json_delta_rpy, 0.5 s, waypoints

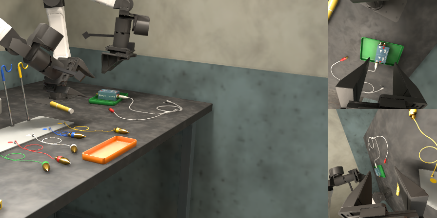R 332 77 122, 23 81 -54, -5 -54 -84, 62. L 208 391 116, -7 -3 -100, -21 98 -1, 63. Camera 1088 -1066 413, -39 89 -25, 91 41 6

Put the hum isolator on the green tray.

{"done": true}
